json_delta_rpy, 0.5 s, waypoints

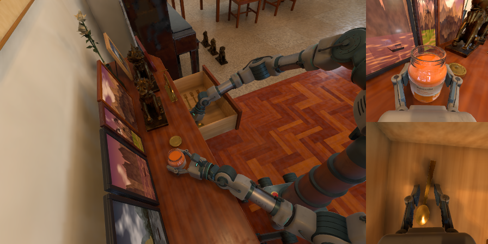R 553 -455 19, 44 15 -89, 34 -94 1, 33. L 654 -136 249, 83 -54 -14, -54 -84 1, 69. Base. Camera 573 193 897, 2 -62 -78, -98 13 -13

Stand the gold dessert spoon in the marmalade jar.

{"right": {"position": {"x": 0.8, "y": 0.2, "z": 0.6}, "rotation": {"roll": 0.1, "pitch": 0.1, "yaw": 0.0}, "grip": 0.00}, "left": {"position": {"x": 0.3, "y": -0.2, "z": 0.1}, "rotation": {"roll": 0.0, "pitch": 0.1, "yaw": 0.0}, "grip": 0.63}}
